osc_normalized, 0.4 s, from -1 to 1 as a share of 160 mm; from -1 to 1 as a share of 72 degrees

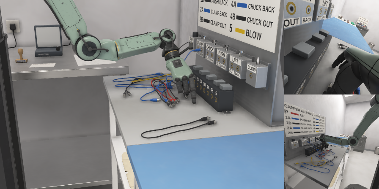R 651 -33 20, 24 -3 -97, -3 -100 3, 62, tips 20 0 150, 20 109 151, 8 54 77, -13 51 68. Base. Camera 219 -1326 477, 17 93 -32, 98 -18 -1

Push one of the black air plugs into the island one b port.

[0.007, -0.005, 0.000, 0.000, 0.000, -0.003, 0.24, 0.000, 0.021, -0.006, 0.001, -0.019, -0.002, 0.000, 0.000, -0.007, 0.000, 0.007, -0.005, 0.000, 0.000, 0.000]
